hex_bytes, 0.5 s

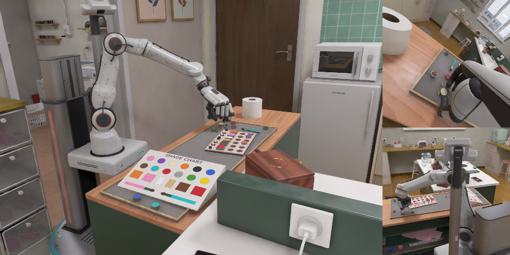R 130 506 1540, 0 100 0, 83 0 -56, 16, tips 24 40 155, 24 93 156, 9 62 105, -14 57 94, -31 55 84. Base. Camera 535, -1 33 95, 100 4 0

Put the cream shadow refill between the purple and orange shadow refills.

8058298907F68047FEE1F800800800800800800800800800800800800800800800800800800
